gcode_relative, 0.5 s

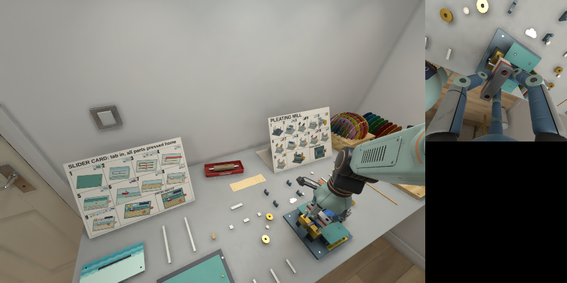R 314 -185 142, 5 -5 -100, 31 -95 6, 28, tips 0 -18 149, 20 14 148, -20 13 147. Base. Camera 62 201 668, 79 -8 -60, -10 -100 0

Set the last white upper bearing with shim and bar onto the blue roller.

G91 G1 X-0.1 Y0.7 Z-14.1 A0.0 B0.0 C0.0 S12.7
